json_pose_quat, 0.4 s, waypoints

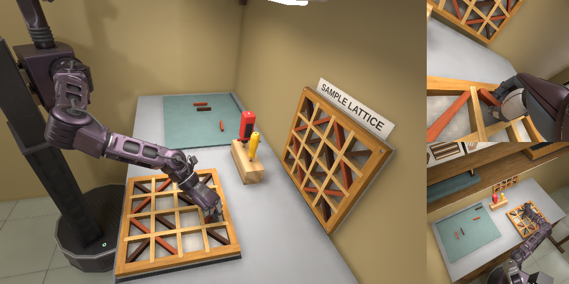R 175 -731 40, 6 -20 -98, 22 -95 21, 8, tips 13 28 104, 20 50 105, 6 49 105, -9 35 49, -18 34 44. Base. Camera -123 -988 614, 59 53 -61, 70 -71 5
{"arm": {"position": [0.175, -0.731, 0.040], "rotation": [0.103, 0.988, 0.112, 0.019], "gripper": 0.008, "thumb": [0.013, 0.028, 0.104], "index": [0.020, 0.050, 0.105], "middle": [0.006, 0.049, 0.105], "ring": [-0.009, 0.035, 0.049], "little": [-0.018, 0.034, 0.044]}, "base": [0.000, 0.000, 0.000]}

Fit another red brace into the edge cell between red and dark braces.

{"arm": {"position": [0.175, -0.733, 0.037], "rotation": [0.002, 0.994, 0.112, 0.008], "gripper": 0.000, "thumb": [0.014, 0.035, 0.102], "index": [0.019, 0.048, 0.104], "middle": [0.005, 0.046, 0.104]}}
